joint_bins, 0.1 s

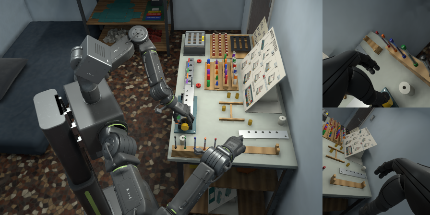R joints 131 103 -111 122 97 -54 -5, 442 -373 291, 31 14 -94, 85 40 34, 71, tips 13 -3 105, 20 81 105, 5 81 106, -8 34 56, -18 33 50. L joints 105 21 -112 125 50 -56 81, 407 -51 141, 3 -1 -100, -76 65 -3, 48, tips 12 -10 104, 20 -70 105, 5 -71 105, -9 -34 55, -18 -33 50. Torso joints 698. Base. Camera 3 -847 1190, 25 64 -72, 90 -43 -7

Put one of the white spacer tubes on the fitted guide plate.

128 128 128 128 128 128 128 228 128 128 128 128 128 128 128 128 128 128 128 128 128 128 128 120 125 125 124 121 129 129 139 128 133 128 128 127 128 128 127 128 128 128 128 128 128 129 128 128 128 128
